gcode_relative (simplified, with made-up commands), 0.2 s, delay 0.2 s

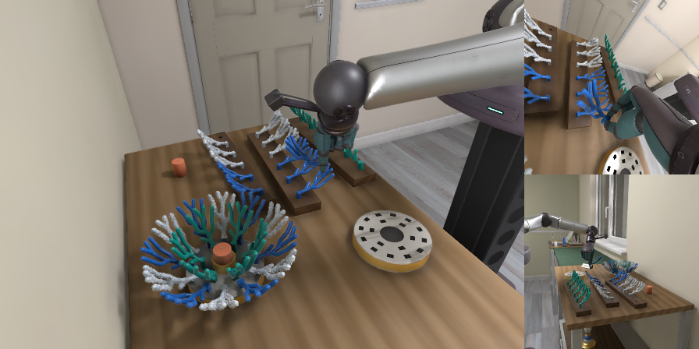R 513 24 131, 3 -5 -100, -56 -83 3, 0, tips 15 37 124, 16 58 125, 6 45 63, -10 43 56, -22 42 51. Base. Camera 810 531 508, -25 -78 -57, -94 34 -6

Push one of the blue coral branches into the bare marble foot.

G91 G1 X-8.8 Y25.9 Z-21.1 A-0.2 B0.1 C-1.3 S0.2
